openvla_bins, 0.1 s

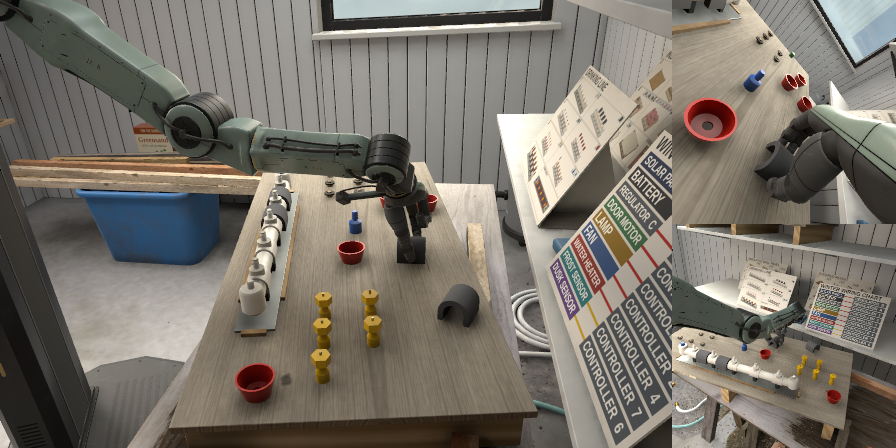R 153 41 1057, 28 88 40, 18 -45 87, 51, tips 19 20 149, 31 90 150, 8 90 150, -13 48 80. Base. Camera 1264, -7 -90 -44

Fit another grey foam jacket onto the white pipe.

128 128 128 128 128 128 81 128 131 128 129 126 128 128 130 128 128 128 128 128 128 128
